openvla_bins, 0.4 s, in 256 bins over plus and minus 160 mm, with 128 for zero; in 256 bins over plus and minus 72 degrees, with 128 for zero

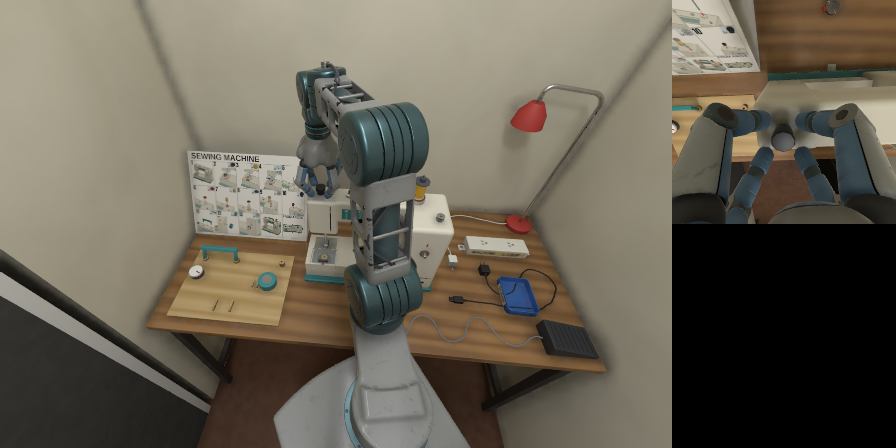R -41 -102 775, 0 68 74, 60 59 -54, 44, tips 0 -32 158, 31 0 157, 0 31 158, -31 0 158. Base. Head -26 47. Camera 1532, 0 -68 -74

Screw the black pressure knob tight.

128 128 128 128 83 79 69 128 128 128 128 128 128 128 127 128 128 128 128 128 128 128 128 128
